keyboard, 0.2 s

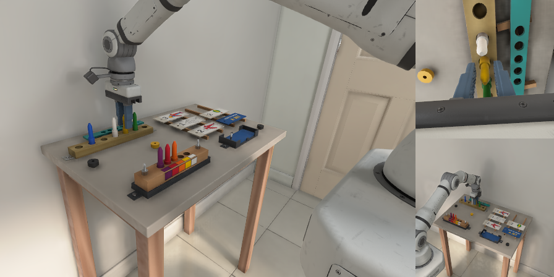R -232 278 692, -1 100 0, -79 -1 61, 25. Base. Camera 1090, 3 41 91, 100 -7 0

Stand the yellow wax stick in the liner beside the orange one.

> s1 x16
